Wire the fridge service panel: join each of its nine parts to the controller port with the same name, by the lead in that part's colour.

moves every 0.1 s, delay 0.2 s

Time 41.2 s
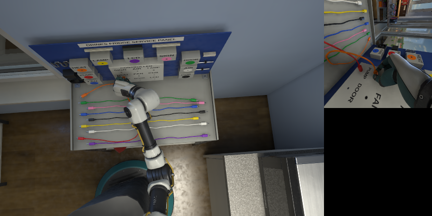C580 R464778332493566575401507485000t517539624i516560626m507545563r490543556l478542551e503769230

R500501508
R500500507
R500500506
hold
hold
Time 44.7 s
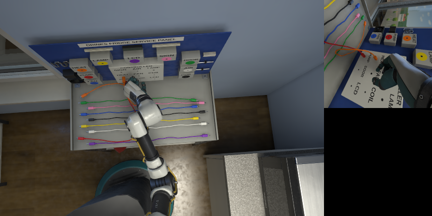C580 R480771327522566572404504526010t515529624i515565625m506544574r490540566l479539560e506773221

R559524495500529500500
R558526493500528499500
R558527491501527499500
R557529490501527499500
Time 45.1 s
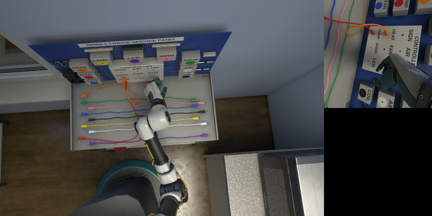C580 R504779326548567557421504562010t515529624i515565625m506544574r490540566l479539560e516774214

R557530488501527499500
R555531488501528499500
R552533487502528499500
R545532489502527499500
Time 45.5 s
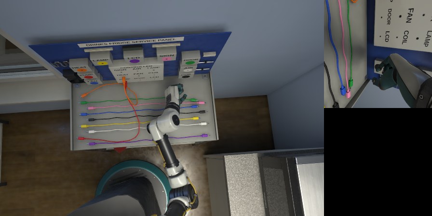C580 R531792320567566533453503588010t515529624i515565625m506544574r490540566l479539560e526772209

R535528491502523500500
R523521494502518500500
R513515496502513500500
R506509497501508500500
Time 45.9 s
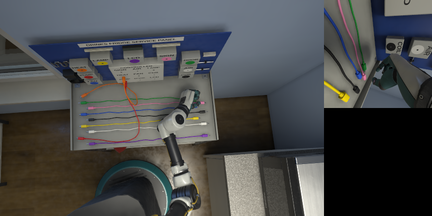C580 R548804316574566510486501599010t515529624i515565625m506544574r490540566l479539560e528772208

R502504498500504500500
R501500499
R500499500500501499500
R500499500
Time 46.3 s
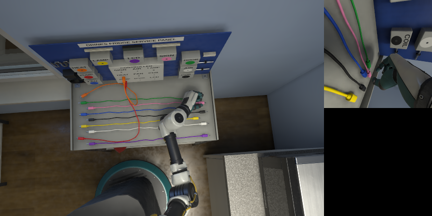C580 R551808315575566504496499600010t515529624i515565625m506544574r490540566l479539560e526772210

hold
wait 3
R499504498500500501500
R499510497
R499514497
